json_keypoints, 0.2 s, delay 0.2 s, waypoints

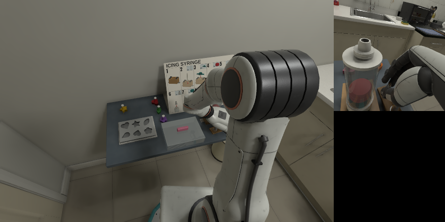R 515 -143 49, 31 -28 -91, -33 -93 17, 10, tips 22 51 176, 33 81 178, 9 83 178, -14 57 89, -30 56 81. Base. Head 2 50. Camera 19 159 719, 65 2 -76, 3 -100 0
{"arm": {"points": [477.8, -109.4, 158.7, 519.5, -128.8, 46.9, 509.7, -156.4, 51.9], "thumb": [21.9, 51.2, 176.2], "index": [33.4, 81.1, 177.6], "middle": [9.1, 83.5, 177.8], "ring": [-13.8, 57.2, 89.5], "little": [-29.9, 55.8, 80.8]}, "base": [0.0, 0.0, 0.000], "head": [0.029, 0.864]}

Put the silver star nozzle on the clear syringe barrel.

{"arm": {"points": [480.2, -104.8, 219.0, 520.3, -128.8, 108.0, 513.7, -147.3, 111.4], "thumb": [21.7, 54.0, 175.5], "index": [33.3, 80.9, 178.1], "middle": [9.0, 81.2, 177.1], "ring": [-13.8, 58.2, 85.5], "little": [-30.1, 57.1, 78.0]}, "base": [-0.1, 0.3, 0.000]}
